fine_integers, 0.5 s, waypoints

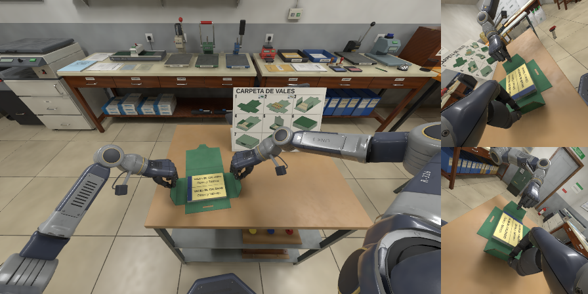R 471 -133 48, 2 14 -99, 15 98 14, 0, tips 15 38 124, 17 49 125, 6 44 69, -9 40 61, -21 40 55. L 472 121 47, 2 -14 -99, -13 98 -14, 0, tips 15 -37 124, 17 -49 125, 6 -45 63, -10 -43 56, -22 -42 51. Base. Camera 114 -12 583, 70 -10 -70, -14 -99 0
47140,-13323,4842,2303,31175,2202,0,1514,3772,12404,1721,4874,12480,639,4372,6912,-942,4026,6136,-2074,3990,5543,47244,12083,4738,-2106,31148,-2164,0,1480,-3736,12441,1697,-4913,12494,608,-4476,6289,-1033,-4295,5565,-2204,-4196,5053,0,0,0

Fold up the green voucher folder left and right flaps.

47111,-12871,5073,2325,31251,1625,0,1712,5763,11608,2089,2965,11566,640,4377,6465,-959,4115,5739,-2101,4065,5261,47210,11547,5017,-2107,31248,-1606,0,1680,-4938,12041,1889,-3737,12033,608,-4477,6278,-1055,-4324,5555,-2150,-4152,5086,7,5,-6
